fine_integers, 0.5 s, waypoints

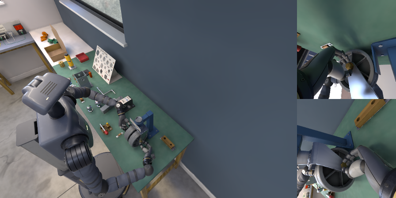R 423 -138 78, -17 99 0, 85 15 -51, 11, tips 13 33 124, 22 60 125, 6 57 125, -10 43 56, -22 42 51. L 394 20 79, 17 -99 0, 44 7 90, 26, tips 15 -26 124, 23 -67 126, 6 -67 125, -10 -40 65, -21 -40 59. Base. Camera 235 -603 1178, 32 57 -76, 86 -50 -2
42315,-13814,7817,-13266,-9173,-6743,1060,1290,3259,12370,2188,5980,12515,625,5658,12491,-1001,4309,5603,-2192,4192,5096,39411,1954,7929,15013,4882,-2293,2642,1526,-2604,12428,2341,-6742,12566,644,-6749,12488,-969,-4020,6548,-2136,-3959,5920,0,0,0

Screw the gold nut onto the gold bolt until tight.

42299,-13485,7876,-13237,-9184,-6739,0,1861,6155,11168,2011,3900,11623,568,4796,12075,-1018,4295,5583,-2118,4108,5176,39483,1981,7936,14975,4874,-2244,1624,1525,-3106,12427,2341,-6142,12566,645,-6349,12488,-994,-4035,6625,-2137,-3861,5926,7,2,0
